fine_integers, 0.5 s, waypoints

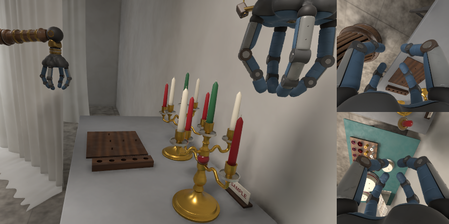R 505 -807 448, 0 -2 -100, 57 -82 2, 35, tips 0 -27 179, 28 1 179, 0 28 179, -28 0 179. L 471 358 259, 0 0 -100, 66 75 0, 59, tips 0 40 179, 39 0 179, 0 -39 179, -39 0 179. Camera 93 -936 468, 69 68 -24, 71 -69 11
50467,-80672,44805,29754,9333,-71,3539,0,-2738,17907,2783,57,17891,-16,2761,17901,-2792,41,17884,47102,35850,25909,11057,29368,-21,5939,0,3966,17866,3938,0,17890,-2,-3934,17891,-3935,0,17891

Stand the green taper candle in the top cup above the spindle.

done
